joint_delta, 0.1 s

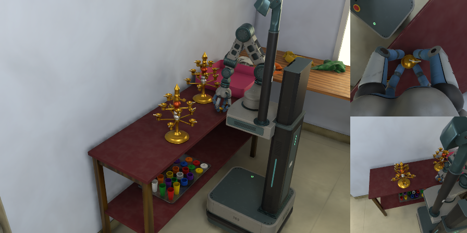R joints 81 -90 26 143 -8 6 10, 330 -79 30, 5 15 -99, 100 0 5, 38, tips 0 -28 157, 29 0 157, 0 29 157, -28 0 157. Torso joints 591. Base. Camera -701 1896 1273, 50 -70 -51, -81 -58 0

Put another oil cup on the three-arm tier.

R500500500500500500500483t500509496i487500495m500487494r514500494 B500500500
